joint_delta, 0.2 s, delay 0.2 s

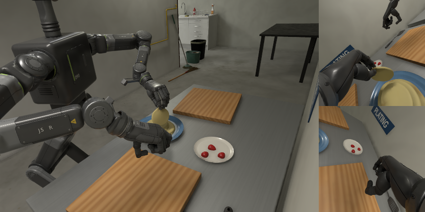R joints 37 82 -42 118 69 -45 19, 444 -340 175, 13 5 -99, 93 34 14, 24, tips 16 19 106, 17 73 108, 7 44 74, -10 40 66, -21 39 59. L joints 86 41 -113 125 -6 -38 91, 415 -11 152, 34 -37 -86, -58 64 -50, 2, tips 15 -40 124, 21 -56 125, 4 -58 124, -13 -53 122, -27 -55 110. Torso joints 324. Base. Camera 547 -786 579, -15 87 -47, 99 13 -8

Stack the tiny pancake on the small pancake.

R500499500500499500501499t500500500i500499500m499500501r500500500l500500500 L402578506507384559497498t500499500i500501500m500500500r500499500l500500500 B500500500
